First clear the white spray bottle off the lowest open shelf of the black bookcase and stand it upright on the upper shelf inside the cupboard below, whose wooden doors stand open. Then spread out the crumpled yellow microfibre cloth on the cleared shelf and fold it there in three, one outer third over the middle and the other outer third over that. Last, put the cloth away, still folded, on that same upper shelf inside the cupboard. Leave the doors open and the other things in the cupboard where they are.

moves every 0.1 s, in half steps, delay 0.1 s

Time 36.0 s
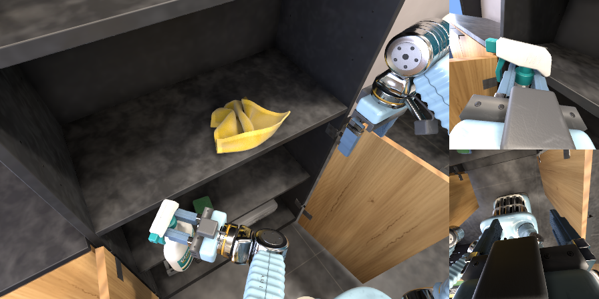C553 R575622349500600500586500552094e617605295 L466647312404499527527499596033e509606227

L483604496498486500500e495524594
L479598505500488500500
L473594514500492498500
L462586529
L453576544498500498500
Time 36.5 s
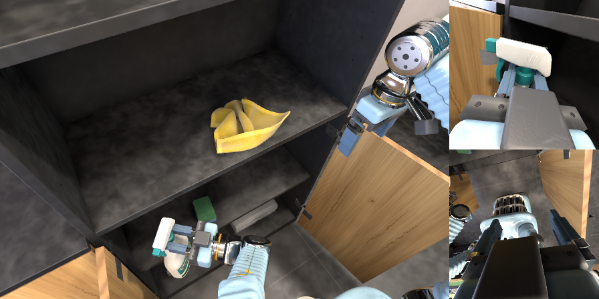C553 R576622349500600500586500552094e617605295 L460674314402500517517499598033e507612250

L449558557498504500500
L449544565498508500500
R502498498 L449528573498514498500
L448516578500516498500
L450510579500516500500
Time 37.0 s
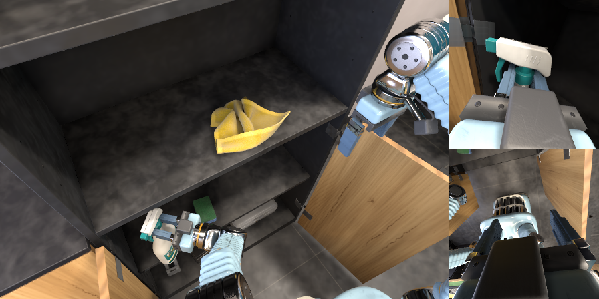C553 R575622349500600500586500552094e618605295 L447688330403500523523500597033e501624266

L455510574498514500500
L466514557498512500500
L476516538498508498500
L486516522
L494510512500502500500
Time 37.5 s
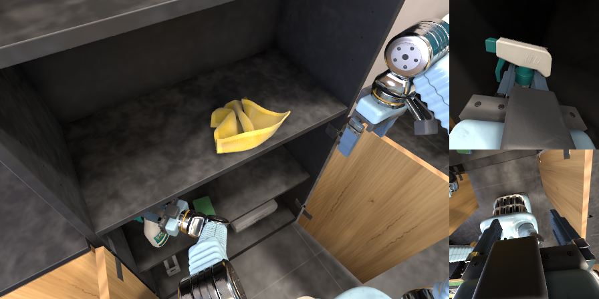C553 R575622349500600500586500552094e618605295 L437694345405500532532500595033e497632273

L501506504
L500504500
hold
hold
L500508498500500498511
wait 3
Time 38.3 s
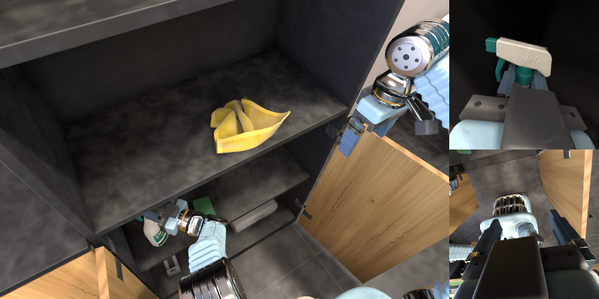C553 R576622349500600500586500552094e617605295 L437695346405499532532500595033e497634275

hold
L500502498
hold
hold
L513496495
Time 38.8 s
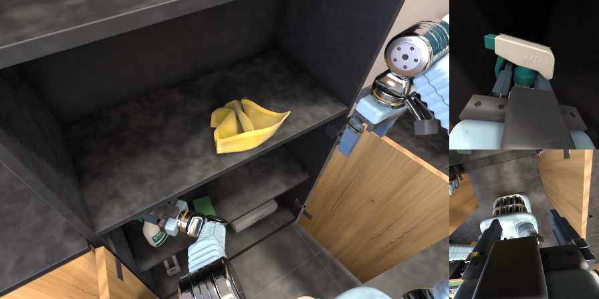C553 R576622349500600500586500552094e617605295 L437696346405500532532500595044e497635275

L532496489
L557494481
L578492472
L587486470500500498500
L587476470498498492500
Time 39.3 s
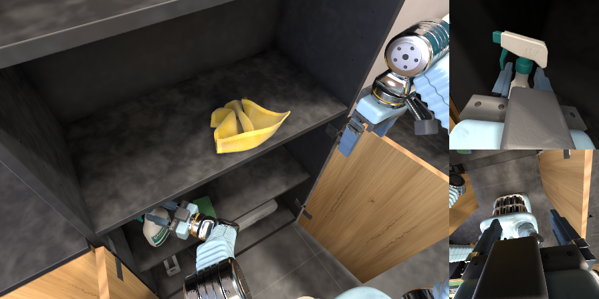C553 R576622349500600500586500552094e617605295 L450695342406500533533500594044e502630274

L583458469496494482500
L576442472492492473500
L572430473490492465500
L572424473489492461500
R498496500 L570420476489492461500
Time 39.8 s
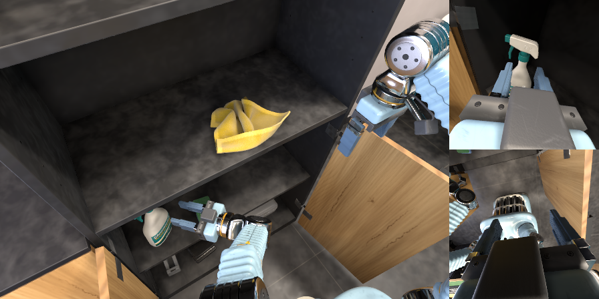C553 R576622349500600500586500552094e617605295 L468685335406518528529500596044e507619263

R493498504502500502500 L571420480489494461500
R482500512507500505500 L569418488488500464500
R468500524514498507500 L568414501488508466500
R453500537519498512500 L565410514489516468500
R443502546522498514500 L563408523489520468500
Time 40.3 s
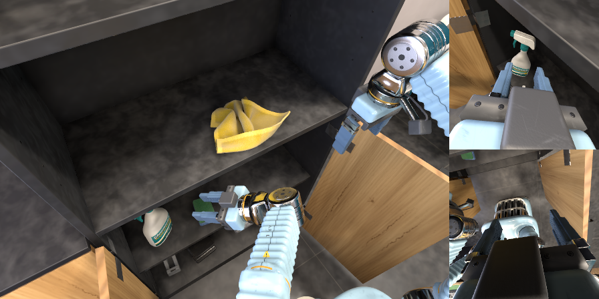C553 R572622352498600504585500552094e616605296 L485665332416549524528501596044e511609246

R439500549524500515500 L562408527489524468500
R441500548524500515500 L560410527489524470500
R447496545524498515460 L551414525488526474506
R454492539522498514460 L538422522489530478500
R464488531517500511465 L519428520490532482500
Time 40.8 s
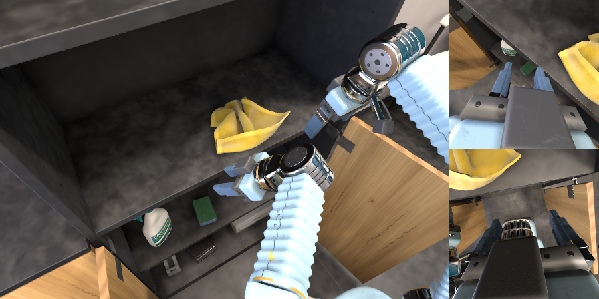C553 R558623364486596523585500553085e611606297 L501643339438572532546500589050e513608244

R475482524514500509500 L502432516491534486500
R480480521512500509500 L495438515489536488500
R482480519512500508500 L493440514490538490500
R482482519512502508500 L493442516490538490500
R484480518512502508500 L493442514490536490500
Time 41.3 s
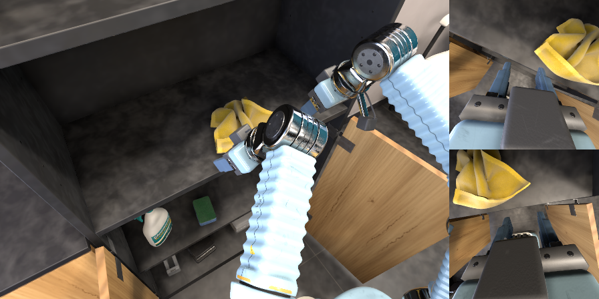C553 R551620371478591534585500553050e608607298 L502627343460583540571500570050e512610248

R487482515510500506500 L494450512492530492500
R490486510507500505500 L498464509495520495500
L499478504498512498500
R498494500
hold
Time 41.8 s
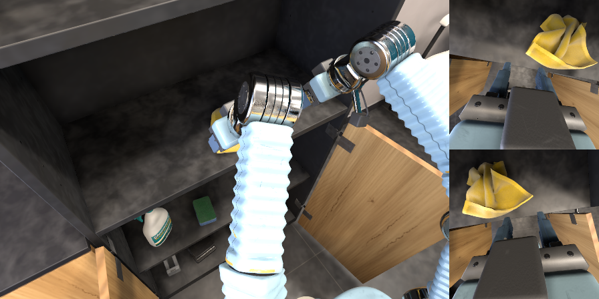C553 R548617375475588541585500552050e606607298 L501617346475587542585499552050e514614258

L500498498500500500500
R502498498
hold
R500500500502500500495 L500498500500500500490
R495512515502498502500 L496512517502506502500
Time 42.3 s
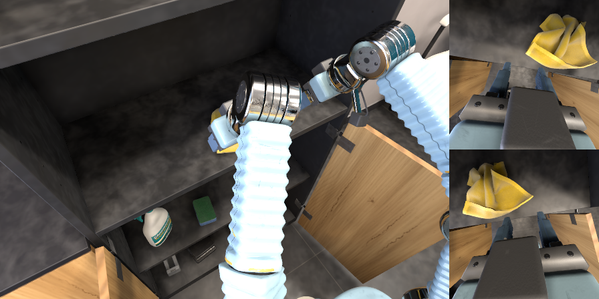C553 R547617375474588541585500552050e606607298 L501616346475588542586499552050e514614259

R491528533501498506500 L490528537504514501500
R487544552502496510500 L483546559506522501500
R484554563505496511500 L482556572508528500500
R484558563505496511500 L480562572508528500500
R484558557504496509500 L482560564508524500500
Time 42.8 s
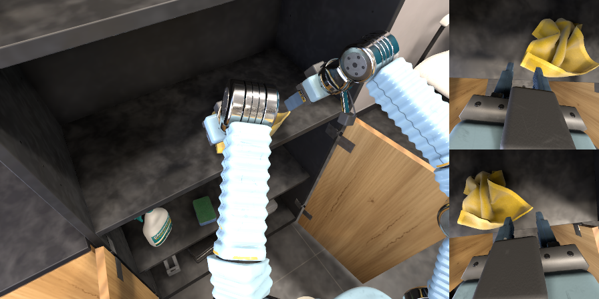C553 R545625385469585542584504554045e607608301 L498625357481586548592498539040e509617261

R490554539 L487554544506518501500
R495550522501498504500 L495546524504510501500e470512496
R499544506 L500538508
R500538500 L500534502
R500528498 L500526498
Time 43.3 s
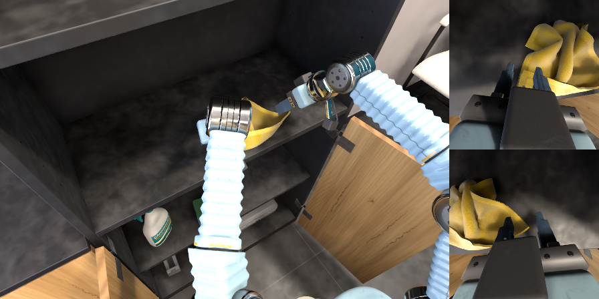C553 R542640394464583543582507556045e608609305 L495639368487584553596497527040e502621262

R500518498500500500482 L500516498502500500484
R497508495e493500495 L504506499
R494500493 L508500500
R492498492 L510498500
R492498492500500500490 L511500502498500500490
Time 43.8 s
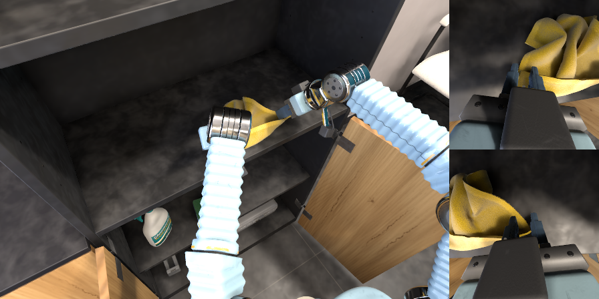C553 R542644393464583543582507556026e608609303 L495643368487583554596497527024e501620260

R490498492500500500490 L511498502498500500490
R492500494500500500492 L508500500500500500493
R492500494500500500492 L508500500500500500493
R494500493500500500495 L508498500
R492500494
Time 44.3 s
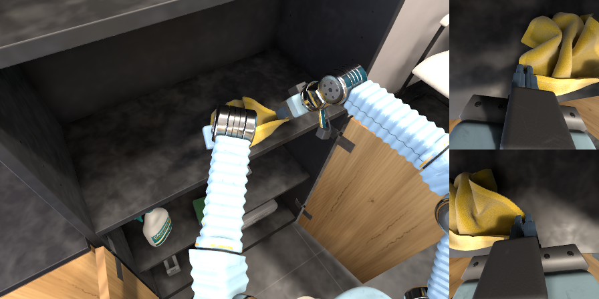C553 R539644392464583543582507556007e607608303 L498643368487583554596497527005e502620261

L506500501
R495500497 L506500501
R497500497
R497500497
L502498500
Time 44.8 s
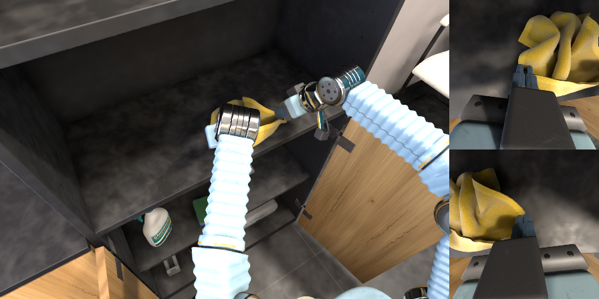C553 R538644391464583543582507556003e607608302 L499643369487583554596497527005e502620262

hold
hold
R493484497507500503500 L495488497507496503500
R487466497514502507500 L487474495514492507500
R483444496523504509500 L477460491523488511500
R479432497527504512500 L473450490527484512500
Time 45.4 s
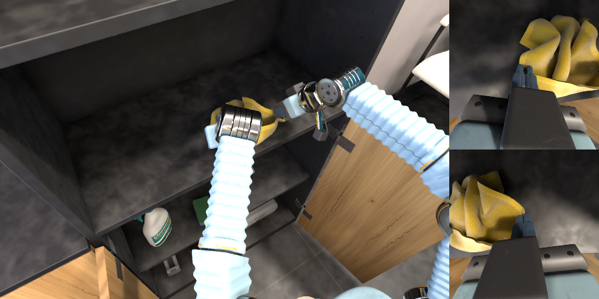C553 R537642391462580546583507556003e608608301 L498642369484581557596498530005e503619259

R476426495530504514500 L471446488530482514500
R476426495532504513500 L471444488530482516500
R476424495532504513500 L470444486530482516500
R475422498532504515500 L469442489530482516500
R474420502533504517500 L468440493532484515500
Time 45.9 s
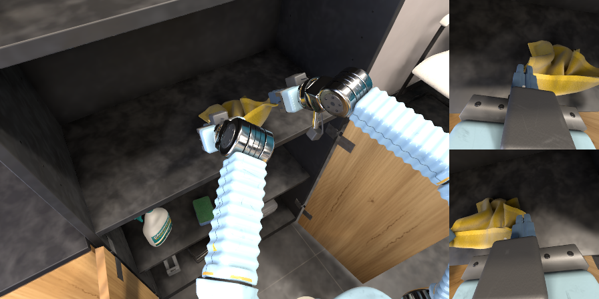C553 R531624390456562566584502554003e610605294 L490629366465561571590501543005e504612247

R469418507533504517500 L466438502532486515500
R463412517533502517500 L459432511533490517500
R458408524533502519500 L456428522533496519500
R458406530534500521500 L455424529534498521500
R456406531534500521500 L456426531534500521500
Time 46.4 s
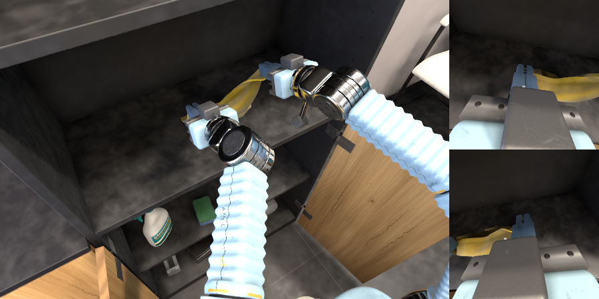C553 R522603393451534580585500552003e605605291 L480613368451534580585500552005e506610243

R457412536533500519500 L457430535534500521500
R454422539533500519500 L454438539531500520500
R455444553533500519500 L454454551531500518500
R455466564531500518500 L453472562529500518500
R455486574528500516500 L453488572529500518500
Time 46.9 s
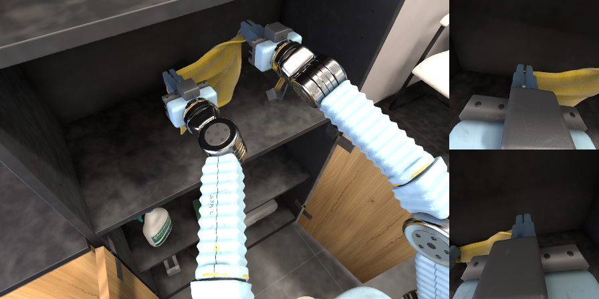C553 R510584403448502585585500552003e591612297 L469598378448503585585500552005e505613250

R456500576524500517500 L455500574526500517500
R465518563517500511500 L464516559517500511500
R477534542 L474532539
R496554511493500495500 L494550510493500495500
R511572485479500488500 L507568486481500488500
